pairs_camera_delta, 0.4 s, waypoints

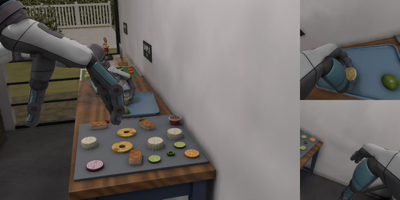R -133 25 502, 5 94 33, 99 -8 7, 119, tips 21 -14 152, 30 130 154, 6 130 155. L -126 -13 1424, 13 97 19, -82 21 -54, 43, tips 22 -26 153, 34 -89 154, 9 -91 155. Camera 496, -3 -94 -33

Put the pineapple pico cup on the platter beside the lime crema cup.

R: position x=+0 y=+0 z=+0 thumb thumb_x=+0 thumb_y=+0 thumb_z=+0 index index_x=+0 index_y=+0 index_z=+0 | L: position x=+0 y=+3 z=+1 grip=+2 thumb thumb_x=+0 thumb_y=+1 thumb_z=+0 index index_x=+0 index_y=-1 index_z=+0 middle middle_x=+0 middle_y=-1 middle_z=+0
